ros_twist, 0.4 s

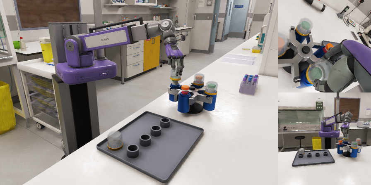R 576 309 179, 0 0 -100, 95 -32 0, 44, tips 15 16 122, 24 75 123, 6 76 123, -7 29 64, -16 31 56. Base. Camera 1284 -375 454, -78 51 -37, 55 84 0

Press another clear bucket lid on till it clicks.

twist: {linear: {x: 0.000, y: 0.001, z: -0.062}, angular: {x: 0.00, y: 0.00, z: 0.00}}
gripper: {position: 0.030}
thumb: {thumb_x: 0.000, thumb_y: 0.000, thumb_z: 0.000}
index: {index_x: 0.000, index_y: 0.000, index_z: 0.000}
middle: {middle_x: 0.000, middle_y: 0.000, middle_z: 0.000}
ring: {ring_x: 0.000, ring_y: 0.000, ring_z: 0.000}
little: {little_x: 0.000, little_y: 0.000, little_z: 0.000}
cmd_vel: {linear: {x: 0.000, y: 0.000}, angular: {z: 0.000}}
